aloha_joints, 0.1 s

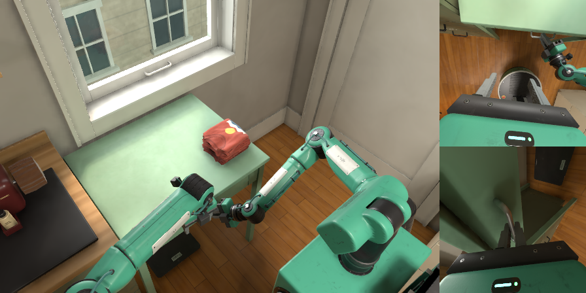R joints 77 26 -117 108 -3 -53 27, 593 11 672, 73 43 -53, -58 -1 -82, 10. L joints 115 47 -100 126 -77 84 73, 457 164 944, 10 -3 -99, -9 -100 2, 71. Torso joints 489. Base. Camera -13 468 1912, 52 -43 -74, -64 -77 1
[2.000, 0.814, -1.745, 2.199, -1.344, 1.463, 1.269, 0.64, 1.336, 0.447, -2.047, 1.884, -0.055, -0.920, 0.475, 0.09, 0.489, 0.000, 0.000, 0.000]

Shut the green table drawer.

[2.001, 0.814, -1.745, 2.199, -1.344, 1.463, 1.269, 0.64, 1.335, 0.444, -2.044, 1.882, -0.049, -0.928, 0.475, 0.23, 0.489, 0.000, 0.000, 0.000]
